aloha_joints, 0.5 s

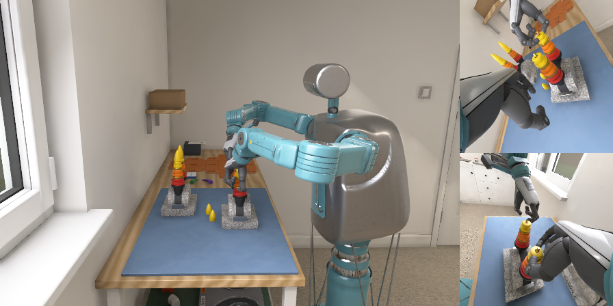R joints 116 45 -96 115 110 -46 22, 441 -42 203, -33 27 -90, 63 78 0, 12, tips 17 28 106, 17 64 108, 6 45 66. L joints 115 56 -96 123 92 -54 11, 463 132 170, -1 0 -100, -52 85 0, 21, tips 17 -22 106, 17 -72 108, 6 -44 74. Torso joints 206. Base. Camera 514 1286 573, -3 -97 -23, -100 2 1
[2.008, 0.973, -1.669, 2.151, 1.611, -0.938, 0.184, 0.22, 0.017, -0.022, 0.106, 0.017, -0.072, 0.108, 0.006, -0.044, 0.074, 2.020, 0.791, -1.675, 2.011, 1.928, -0.811, 0.392, 0.12, 0.017, 0.028, 0.106, 0.017, 0.064, 0.108, 0.006, 0.045, 0.066, 0.206, 0.000, 0.000, 0.000]

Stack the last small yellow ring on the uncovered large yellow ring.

[2.008, 0.973, -1.669, 2.151, 1.611, -0.938, 0.184, 0.22, 0.017, -0.022, 0.106, 0.017, -0.072, 0.108, 0.006, -0.044, 0.074, 2.016, 0.807, -1.650, 1.962, 1.969, -0.861, 0.320, 0.18, 0.017, 0.024, 0.107, 0.017, 0.068, 0.108, 0.006, 0.045, 0.065, 0.206, 0.000, 0.000, 0.000]
